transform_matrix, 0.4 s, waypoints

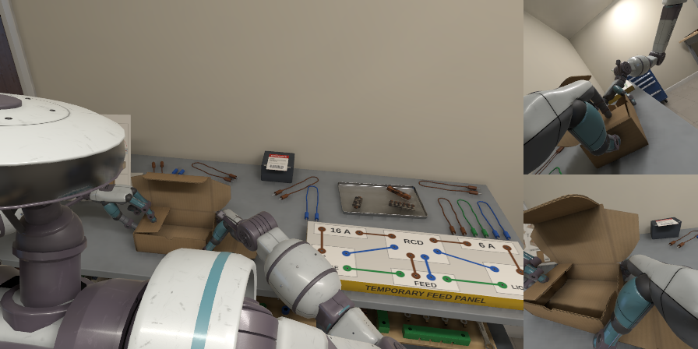R 711 -21 884, 0 68 -73, 100 1 1, 119, tips 22 -13 149, 28 141 143, 7 138 150. L 700 170 934, 3 -58 -81, -3 81 -58, 26, tips 21 -26 153, 22 -91 155, 9 -54 93. Base. Camera -223 -279 1711, 85 9 -53, 12 -99 3
right matrix: -0.009 1.000 0.000 0.711 0.730 0.006 0.683 -0.021 0.683 0.007 -0.730 0.884; gripper: 0.119; thumb: 0.022 -0.013 0.149; index: 0.028 0.141 0.143; middle: 0.007 0.138 0.150
left matrix: -0.999 -0.035 0.033 0.700 -0.047 0.814 -0.579 0.170 -0.006 -0.580 -0.815 0.934; gripper: 0.026; thumb: 0.021 -0.026 0.153; index: 0.022 -0.091 0.155; middle: 0.009 -0.054 0.093
base: 0.000 0.000 0.000

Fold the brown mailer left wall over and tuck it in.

right matrix: 0.000 1.000 -0.001 0.711 0.730 0.001 0.684 -0.021 0.684 -0.001 -0.730 0.884; gripper: 0.118; thumb: 0.021 -0.007 0.151; index: 0.028 0.139 0.144; middle: 0.007 0.131 0.151
left matrix: -0.998 -0.046 0.031 0.700 -0.055 0.870 -0.490 0.166 -0.005 -0.491 -0.871 0.929; gripper: 0.025; thumb: 0.021 -0.027 0.153; index: 0.021 -0.090 0.154
base: 0.000 0.000 0.001
